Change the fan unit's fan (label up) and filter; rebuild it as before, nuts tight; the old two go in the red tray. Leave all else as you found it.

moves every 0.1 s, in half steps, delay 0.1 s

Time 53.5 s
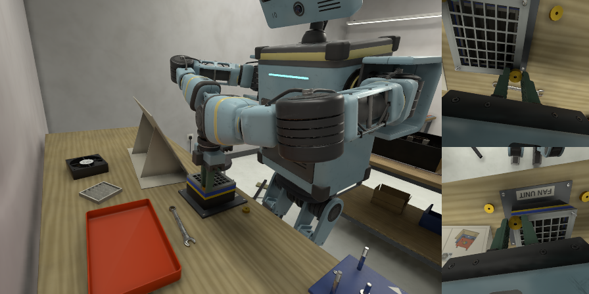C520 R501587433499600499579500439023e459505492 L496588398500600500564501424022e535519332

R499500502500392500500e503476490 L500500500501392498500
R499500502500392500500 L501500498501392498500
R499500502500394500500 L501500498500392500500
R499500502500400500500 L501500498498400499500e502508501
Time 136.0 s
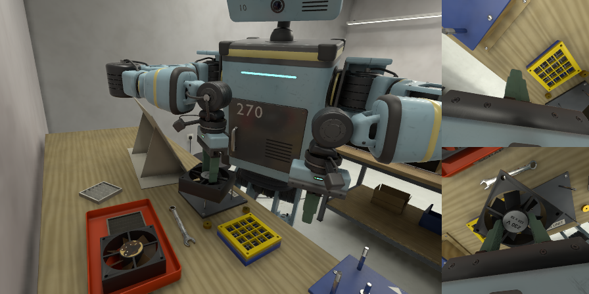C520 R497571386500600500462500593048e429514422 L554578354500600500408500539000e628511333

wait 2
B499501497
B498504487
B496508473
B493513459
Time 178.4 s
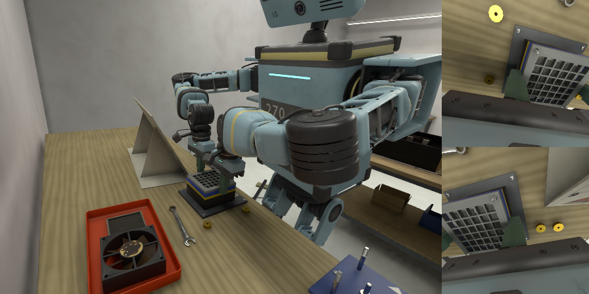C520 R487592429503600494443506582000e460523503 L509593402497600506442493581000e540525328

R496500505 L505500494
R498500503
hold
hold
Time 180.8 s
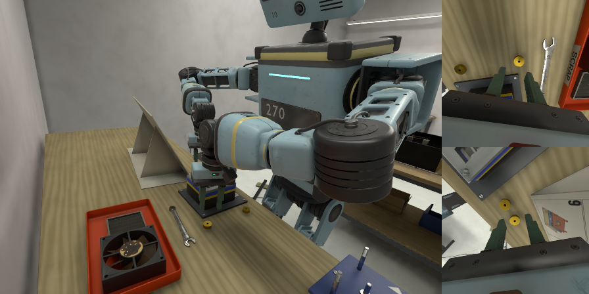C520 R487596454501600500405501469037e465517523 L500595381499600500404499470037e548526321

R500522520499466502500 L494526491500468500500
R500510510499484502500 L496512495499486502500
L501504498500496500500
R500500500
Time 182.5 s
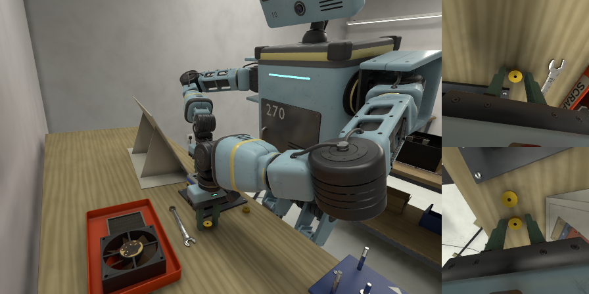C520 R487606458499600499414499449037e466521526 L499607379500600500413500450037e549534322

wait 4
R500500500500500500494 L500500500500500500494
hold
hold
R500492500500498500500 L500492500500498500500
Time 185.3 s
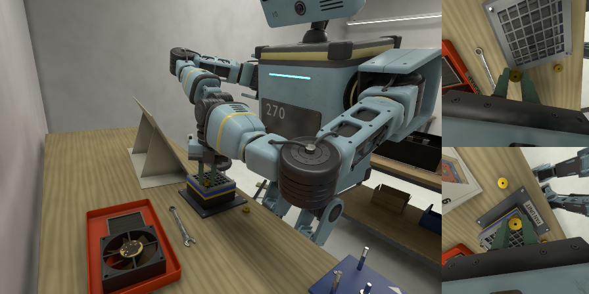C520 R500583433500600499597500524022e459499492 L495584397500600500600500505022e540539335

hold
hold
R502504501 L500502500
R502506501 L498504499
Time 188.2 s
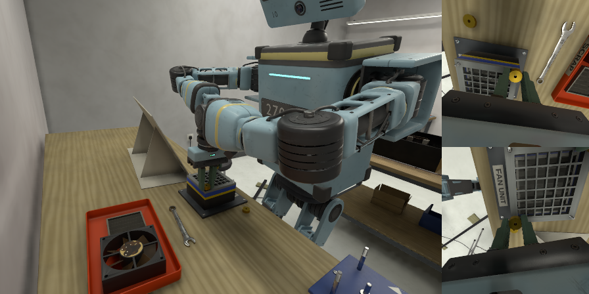C520 R501587433500600499422499438022e459516496 L496587398500600500410500456022e537525332

R500502503503606500500e504518505 L498500499500606500500
R500502503501606498500 L498500499500606500500
R500502503501608498500 L498500499500606500500
R500502503501608498500e504520505 L498500499500608500500
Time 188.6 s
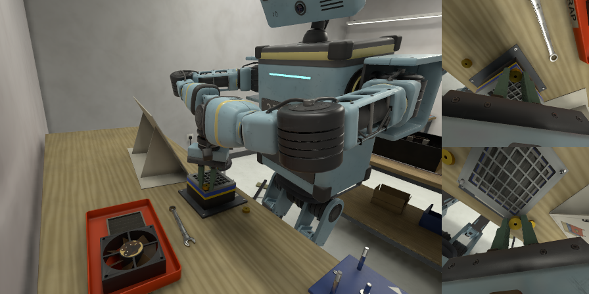C520 R501587433499600499401499513022e460521498 L496587398500600500406500533022e536522332

R500502503501606498500 L498500499500608500500
R500502503501606498500 L498500499500606500500
R500502503501608498500 L498500499500606500500
R502502501501608498500e505520506 L498500499500606500500
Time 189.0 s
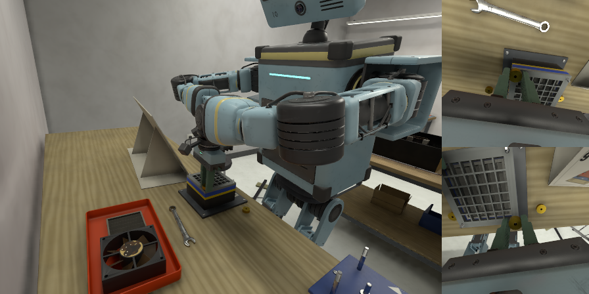C520 R500587433499600499440500580022e461525499 L496587398500600500459500591022e536519332

R502502501501608498500 L498500499500606500500
R502502501501606498500 L498500499500606500500
R502502501501606498500 L498500499500608500500
R502502501501598498500e504520505 L498500499500600500500
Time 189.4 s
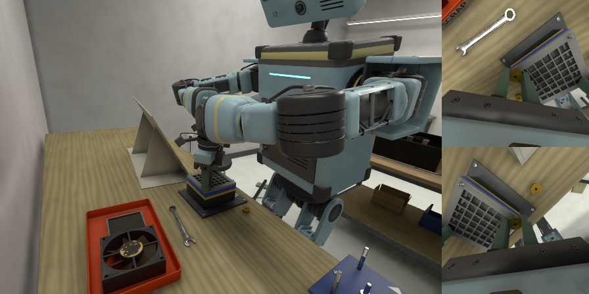C520 R500587433499600499517501599022e462530500 L496587397500600500536500593022e535517332

R502502501501562498500 L500500500500562500500
hold
R502502501500504500500
hold
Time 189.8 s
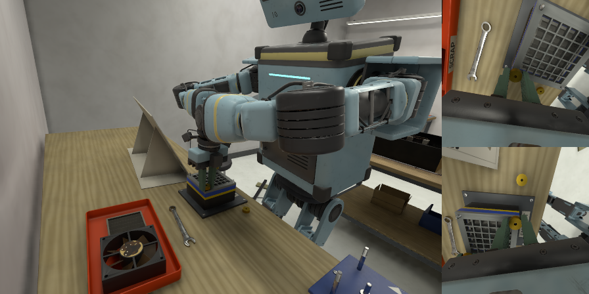C520 R500587433500600499560501580022e463533500 L496587397500600500575500566022e535516332

hold
R500500500500500500500
hold
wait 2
R502500501500454500510 L500500500500458500510
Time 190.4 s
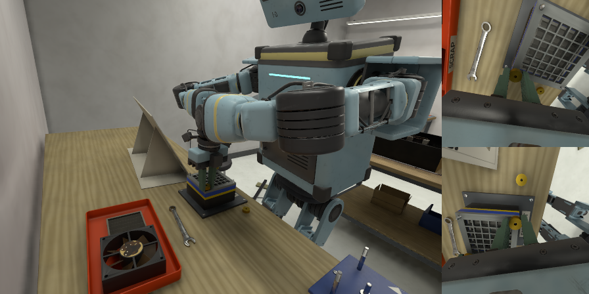C520 R500587433500600499561501579022e463533501 L496587397500600500575500566022e535516332

R502502501500410500508 L500500500500414500508
R502502501500394500500 L500500500500394500500
R500500500500392500500e492474494 L500502500500392500500
R500500500500390500500 L500502500500392500500
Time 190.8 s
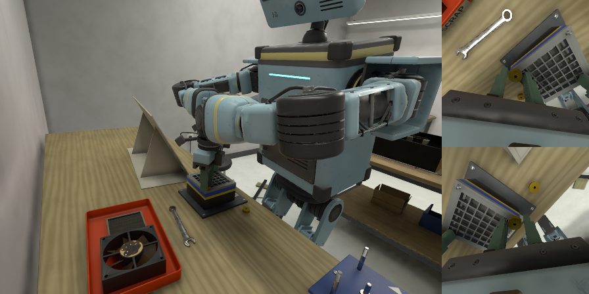C520 R501587433500600499492501600030e461529500 L496588397500600500513500599030e535518332

R500500500500390500500 L498500499500390500500
R500500500498392499500e495476496 L500500500500390500500
R500500500500390500500 L500500500500390500500
R500500500500390500500 L500500500500390500500
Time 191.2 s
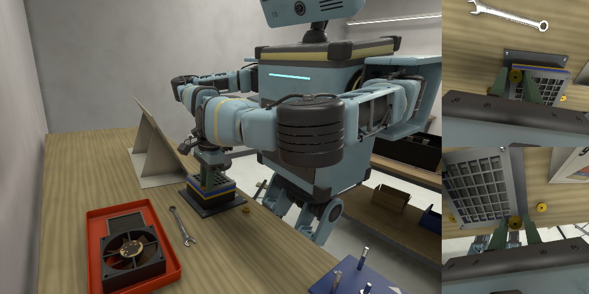C520 R501587433500600499428501570030e460525499 L496588397500600500444500583030e536520332

R500500500500390500500 L500500500500390500500
R497500500500392500500e496474495 L500502500500392500500
R500500500500392500500 L500500500500390500500
R500500500500390500500 L500500500500390500500
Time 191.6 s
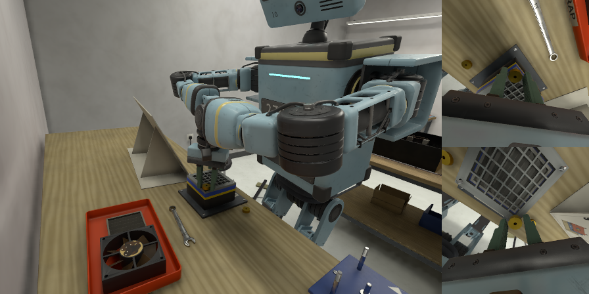C520 R501587433499600499401499485030e459519497 L495587397500600500400500505030e537524332

R500502500500390500500 L500502500500392500500
R500500500498390499500e496476492 L500500500500390500500
R500500500500392500500 L500500500500390500500
R500498500500392500500 L500500500500392500500
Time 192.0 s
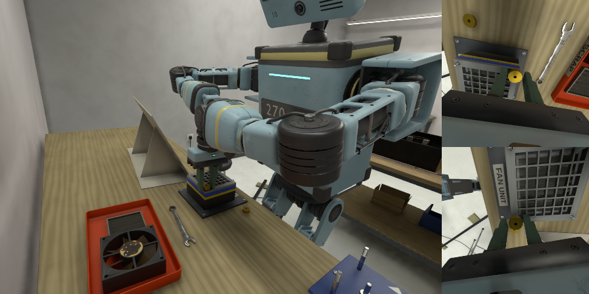C520 R501587433500600499436499423030e459516496 L495588397500600500422500438030e537527332

R500498500500390500500 L500498500500392500500
R500500500500390500500e500476493 L500500500500390500500
R500500500500392500500 L500502500500390500500
R500500500498390499500 L500500500500390500500
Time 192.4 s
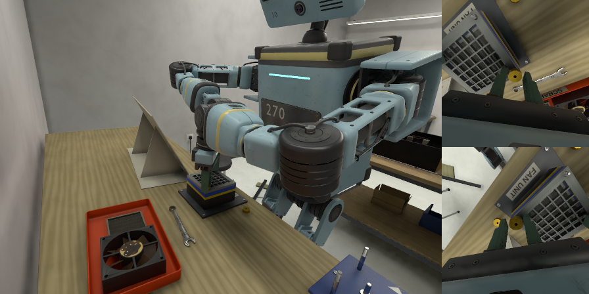C520 R501587433499600499513499401030e459512494 L495587397500600501492501400030e538532333

R500502500498390499500 L502502501498392499500
R500500500500390500500e498476489 L499500502500392500500
R500500500500392500500 L500500500500390500500
R500500500500392500500 L501500498500390500500
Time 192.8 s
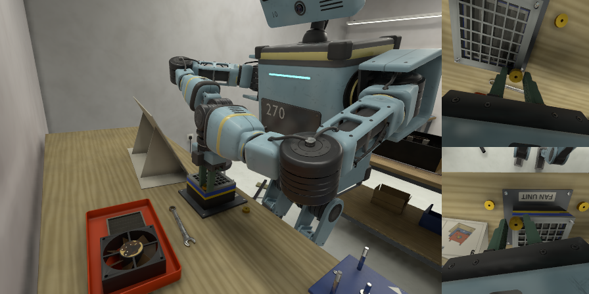C520 R501587433500600499582500442030e459507493 L495587398500600501568501426030e540536334

R500500500500390500500 L500500500500392500500
R500500500498390499500e501476488 L499500502498392499500
R500500500498402499488 L499500502498400499488
R500498500500472500500 L500502500500470500500
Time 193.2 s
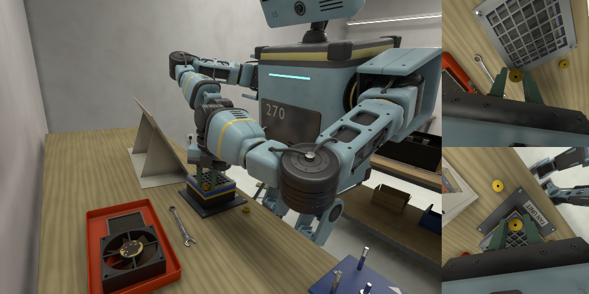C520 R501587433500600499598500520028e459503491 L495587397500600500600500499030e541542336

R500498500500552500500 L500500500500554500500e498478493
R500498500500594500500 L498500499500594500500
R500498500500604500494 L498500499500604500500
R500498500500604500500 L498500499500604500494
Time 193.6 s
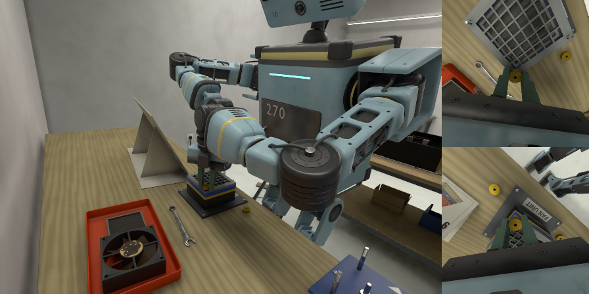C520 R501587433500600499598500482022e459503491 L496588398500600500593500463023e541540335

R500498500500602500500 L498500499502604501500
R500498500501604498500 L498500499502606501500
R500498500501604498500e499514504 L498500499502606501500
R499498502502604501500 L498500499500604503500
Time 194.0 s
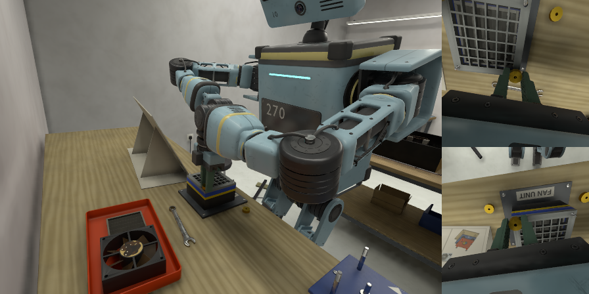C520 R501587433500600499558499418022e459509493 L496588398500600500540500408022e539535334

R499498502502604501500 L498498499500604503500
R499498502502604501500 L498498499500604500500
R499498502503602500500 L498498499500604500500
R499498502503602500500 L497498500500604500500
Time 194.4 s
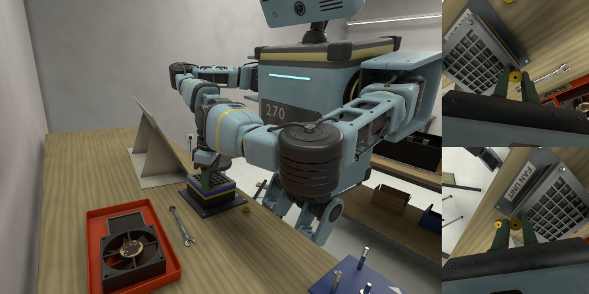C520 R501587433500600499475499403022e459514495 L496588397500600500455500411022e538530332

R499498502502604501500e502512507 L497498500500604500500
R498500503502604501500 L497498500500602500500
R498498503501604498500 L497498500502602501500
R499498504501604498500 L497498500502602501500
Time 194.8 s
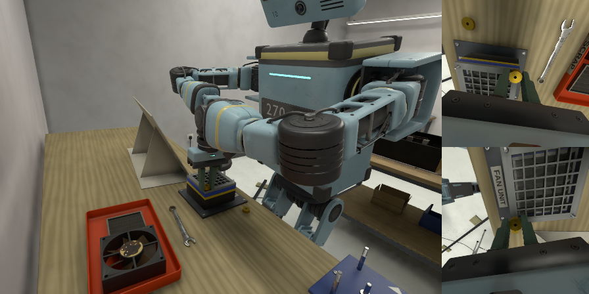C520 R501587433500600499414499449022e459518497 L496588397500600500405500468022e537526332

R499500504503604500500e500516503 L499498502500604500500
R499500504503602500500 L500498500500604500500
R499500504503602500500 L500498500500604500500e496478499
R500500503503604500500 L499498502499604502500
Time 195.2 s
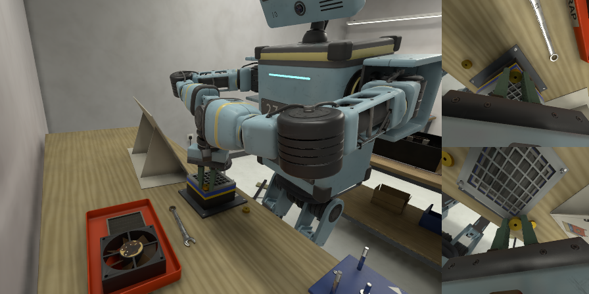C520 R501587433500600499401500514022e459521498 L496588397500600501406500535022e536524332

R500500503503604500500 L500498500500602500500
R502500504503602500500 L500498500500602500500
R502500504501602498500e504516505 L500498500500604500500
R502500504501604498500 L500498500500604500500
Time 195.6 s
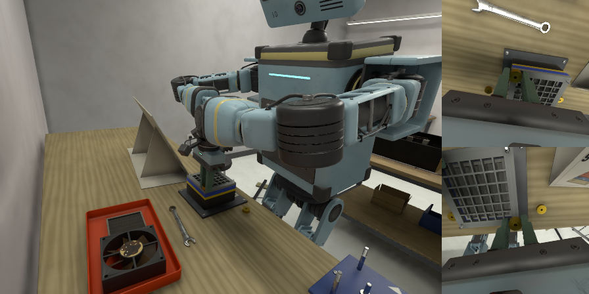C520 R500587433500600499440501580022e461526499 L496588397500600500457500590022e536520332

R502500504501604498500 L500498500500602500500
R503500502501602498500 L500498500500602500500
R502500501503602500500e505518504 L500498500500604500500
R502500501503602500500 L500498500502604501500
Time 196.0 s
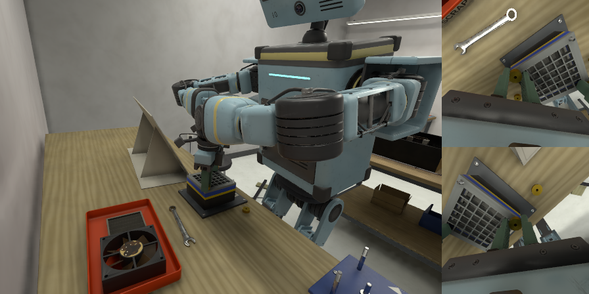C520 R500587433500600499522501597022e462531500 L496588398500600500542500591022e535517333

R502500501501598498500 L500498500500598500500
R502500501500564500500 L498498499500564500500
R502500501500524500500
L498498499500504500500
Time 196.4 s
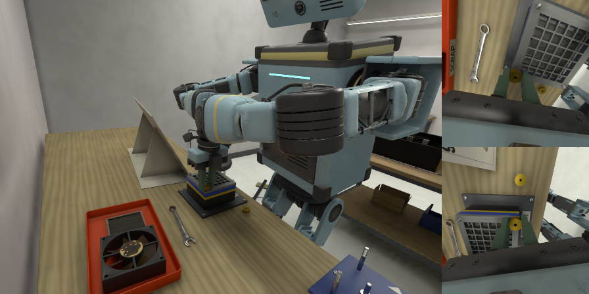C520 R500587433500600499565501576022e463534501 L496588398500600500579500561022e535516333

R502500501500500500500
hold
R502500501500494500510 L498498499500494500510
R502500501500460500508 L498498499500460500508
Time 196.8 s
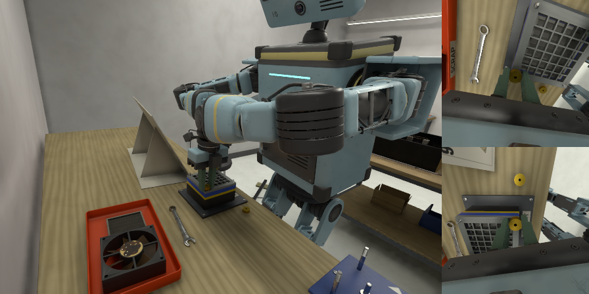C520 R500587433500600499565501576023e463534501 L496588398500600500579500561022e535516333

R500498500500420500500e492478494 L500500500500420500500
R501500498500400500500 L502502501500400500500
R501500498500396500500 L501500498500396500500e501504498
R500500500500398500500 L500498500500398500500
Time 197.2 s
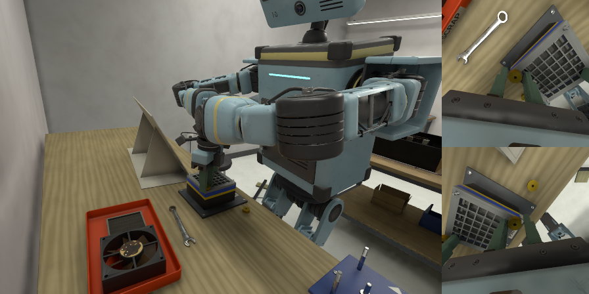C520 R501588433500600499512501599030e462531500 L495588398500600500532500595030e535518333

R500498500498398499500e494474495 L500500500500398500500
R500500500498396499500 L500502500500396500500
R499500502500396500500 L500500500500396500500
R500500500500396500500 L500500500500396500500
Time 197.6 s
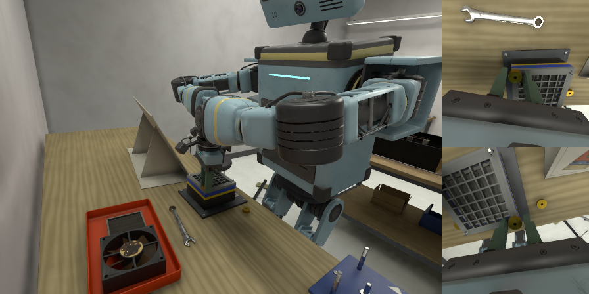C520 R501587433500600499439501579030e461526499 L495588397500600500457500590030e535519332

R500500500500398500500e496474492 L500500500500398500500
R500500500500398500500 L500498500500398500500
R500498500500396500500 L500500500500396500500
R500500500500396500500 L500502500500396500500
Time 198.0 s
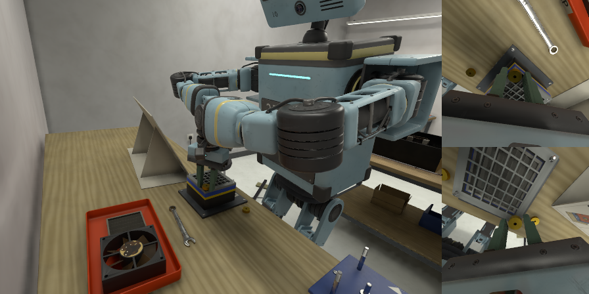C520 R501587433500600500400500504030e460521498 L495588397500600500403500525030e536523332

R498500499498398499500e495478494 L500500500500396500500
R500500500498396499500 L500500500500396500500
R500498500500396500500 L500500500500398500500
R500498500499396502500 L500498500500398500500
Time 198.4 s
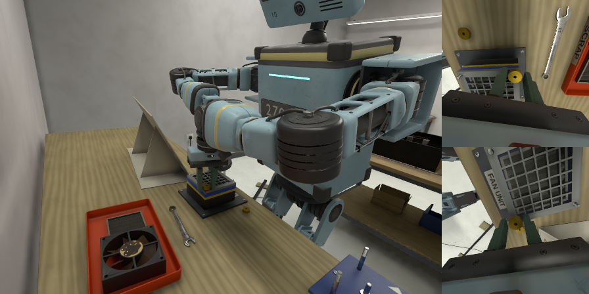C520 R501587433500600499420500440030e459517497 L495588397500600500409500458030e537526332

R500500500500398500500e499478492 L500500500500396500500
R500500500500398500500 L500500500499396502500
R500500500498396499500 L500500500500398500500
R500500500498396499500e500478493 L500500500500396500500
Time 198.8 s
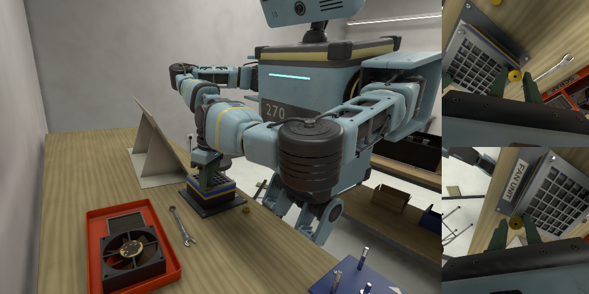C520 R501587433500600499494499400030e459512495 L495588397500600501473501404030e538531333

R500500500500398500500 L500500500500396500500
R500500500500398500500 L502500501500398500500
R500500500500396500500 L501502498498398499500
R498498499498396499500 L500500500500398500500
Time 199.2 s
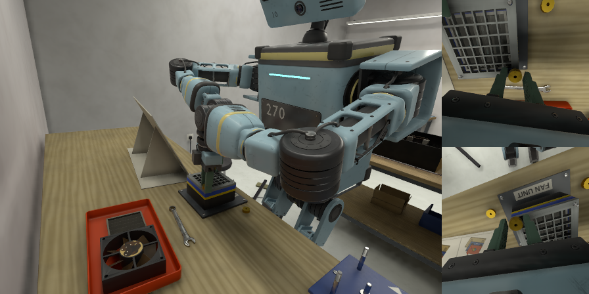C520 R501587433500600500566500425030e458508493 L495588397500600500549500413030e539535333

R500500500498398499500e500478493 L499500502500398500500
R500500500499398502500 L500500500500396500500
R500500500500396500500 L500500500500396500500
R500500500500396500500 L500500500500398500500
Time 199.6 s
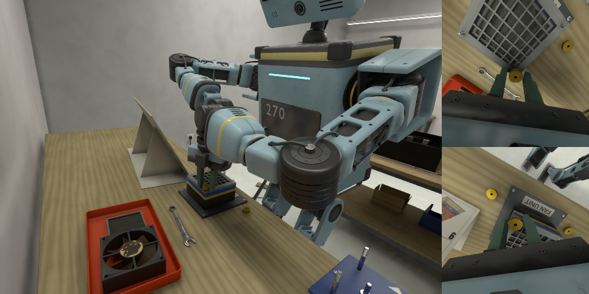C520 R501587433499600499599500483030e459505491 L495588397500600501593501463030e540539334

R500500500498406499488 L500500500500406500488
R500500500498476499500e501490498 L500500500500474500500
R500500500500556500500 L500500500500554500500
R502500501502594501500 L500500500500596500500
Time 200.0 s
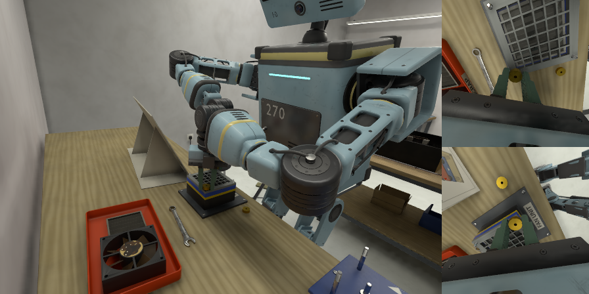C520 R501587433500600499598500520023e459502490 L495588397500600501600500500024e541543336

R502500501500604500500 L500500500500604500500
R500500500500604500492 L500500500500604500492
R500500500501604498504 L500500500500602500504
R500500500501604498500 L500500500499604502500
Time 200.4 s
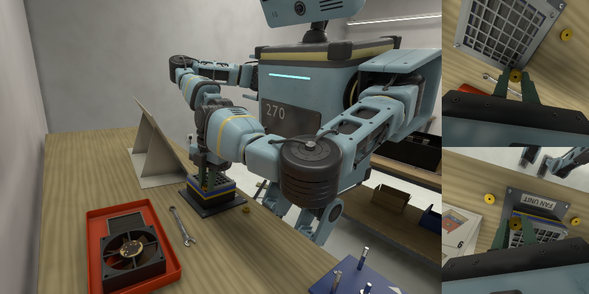C520 R501587433500600499579500438022e458507493 L496588397500600501564500424023e540537334

R500500500500604500500e501514506 L500500500499604502500
R499500502502602501500 L500500500500602500500
R499500502502604501500 L500500500500604500500
R499500502502604501500 L498500499500604500500
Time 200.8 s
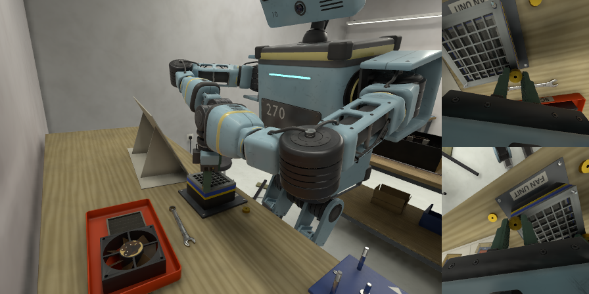C520 R501587433500600499513499401022e459511494 L496588397500600500492500400022e538532333

R499500502503604500500 L498500499500604500500
R499500502503602500500e501514506 L498500499500602500500
R499500502503602500500 L498500499500602500500
R499500502503604500500 L498500499500604500500
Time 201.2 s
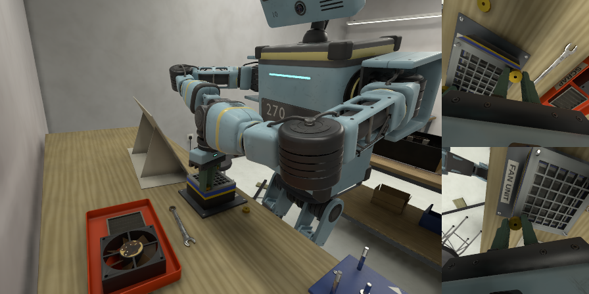C520 R501587433500600499448499415022e459514495 L496588397500600500431500427022e538529333

R500500503502604501500 L498500499500602500500
R499500504502604501500e501516506 L498500499500602500500
R500500503501602498500 L498500499500604500500e494478498
R500500503501602498500 L498500499500604500500
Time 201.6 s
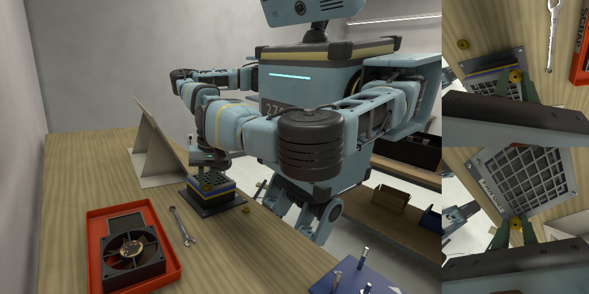C520 R501587433500600499403499476022e459519497 L496588397500600500400500496022e537525332

R500500503501604498500 L498500499500604500500
R500500503501604498500 L498500499500602500500
R500500503501602498500e504516505 L498500499500602500500
R500500503501602498500 L498500499500604500500
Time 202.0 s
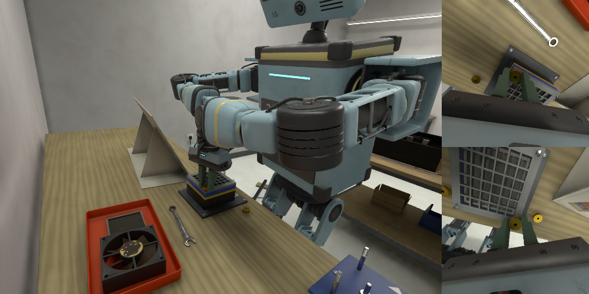C520 R500587433499600499414500551022e460523498 L496588397500600500426500567022e536522332

R502500504501604498500 L498500499500604500500
R502500504501604498500 L498500499500604500500
R502500504501602498500e505518506 L498500499502602501500
R503500502501602498500 L498500499502602501500
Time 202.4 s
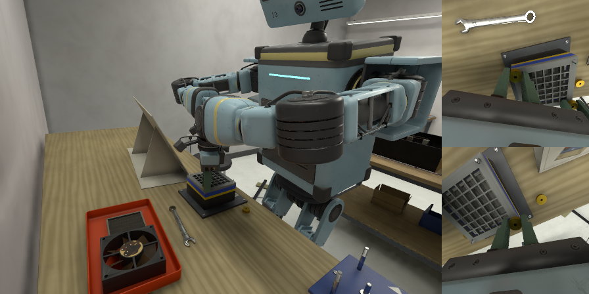C520 R500587433499600499474501597022e461528499 L496588397500600500495500600022e535519332

R503500502501604498500 L498500499500604500500
R502500501501604498500 L498500499499604502500
R502500501501598498500e506518505 L498500499499598502500
R502500501501564498500 L498500499500564500500
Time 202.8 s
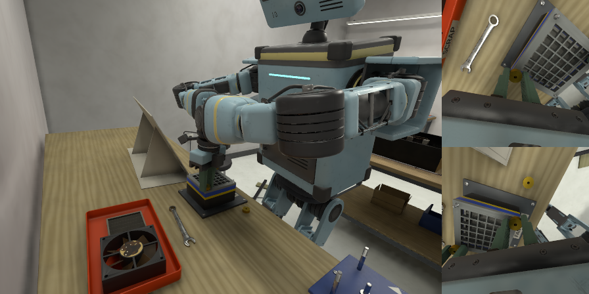C520 R500587433499600499557501582022e463534501 L496588397500600501572500569022e535516332

R502500501501524498500 L498500499500524500500
hold
L498498499500500500500
hold
R502500501501494498510 L498498499500494500510
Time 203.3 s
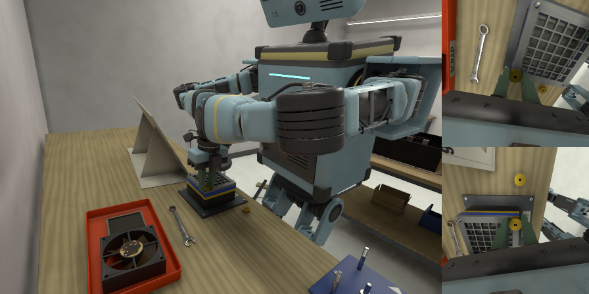C520 R500587433499600499565501576022e463534501 L496588397500600501580500561022e535516333

R502500501501460498508 L498500499500460500508
R502500501500420500500 L498500499500420500500
R502500501500400500500e492476494 L500500503500400500500
R502500501501396498500 L500498503500398500500
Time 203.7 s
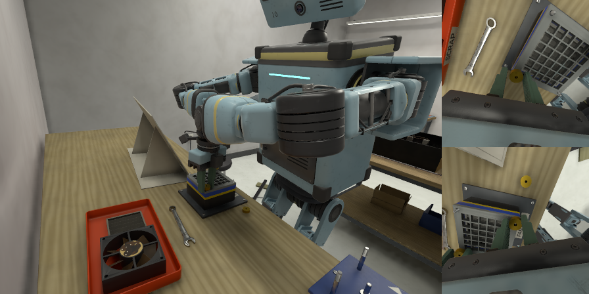C520 R500587433499600499531501595022e462531500 L495588397500600501550499587030e535518332

R502500501501396498500 L502500501500398500500e500504500
R500500500500398500500 L500500500500396500500
R500500500499396502500e494476495 L500500500500396500500
R500500500498396499500 L500500500500398500500
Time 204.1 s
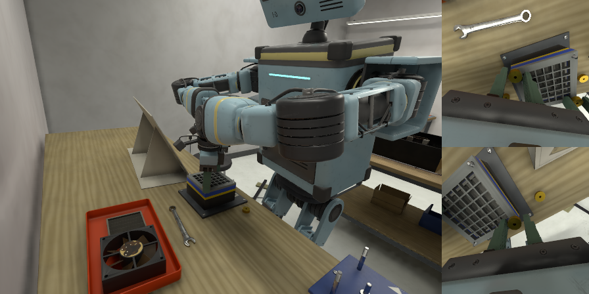C520 R501588433500600500465500594030e461528499 L495588398500600500484500599030e535518332

R498498499500396500500 L500500500500396500500
R500500500500398500500e496476492 L500500500500396500500
R500500500500398500500 L500500500500398500500
R498500499500396500500 L500500500500398500500
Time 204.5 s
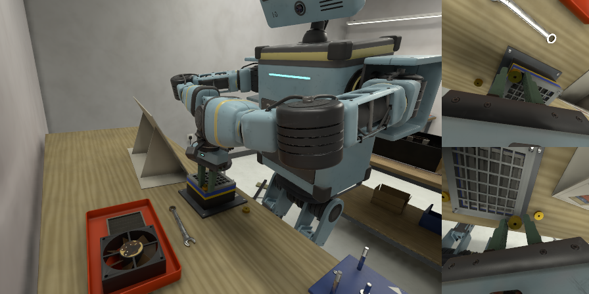C520 R501588433500600499409500542030e460523498 L495588398500600500420500560030e536521332

R500500500500396500500 L501502498500396500500
R500498500498398499500e495478494 L500500500500396500500
R500500500500398500500 L500500500500396500500
R500500500500396500500 L500500500500398500500
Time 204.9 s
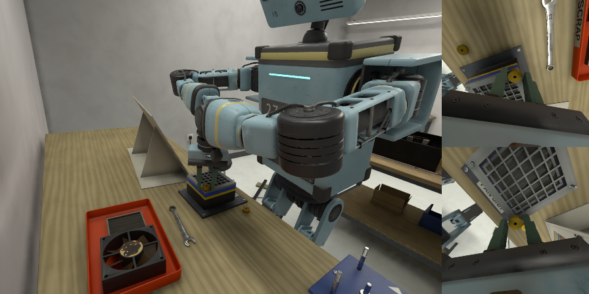C520 R501588433500600499410500457030e459518496 L496588397500600500403500477030e537526332

R500498500500396500500 L498498499500398500500
R502500501500398500500e500476493 L500500500500396500500
R500500500498398499500 L500500500500396500500
R500500500498398499500 L500500500500398500500
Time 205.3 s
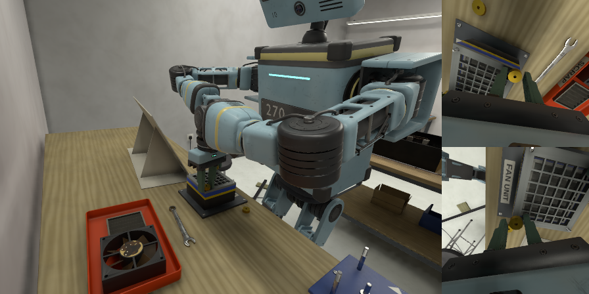C520 R501587433500600499466499406030e459513495 L495587397500600500447500415030e538529333

R500502500500398500500 L502504501500398500500
R500500500500396500500e498476489 L500500500500396500500
R498500499500396500500 L500500500500396500500
R500500500500396500500 L500500500500398500500
